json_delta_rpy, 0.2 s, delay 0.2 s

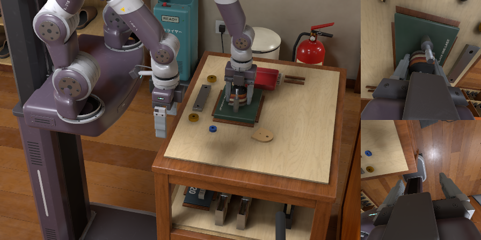R 299 -175 194, -1 0 -100, 0 -100 0, 94. L 438 196 44, -1 0 -100, -100 0 1, 57. Base. Camera 659 -1408 1162, -20 77 -60, 97 25 -1

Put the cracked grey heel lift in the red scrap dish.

{"left": {"position": {"x": 0.5, "y": -0.6, "z": 21.5}, "grip": 0.50}}
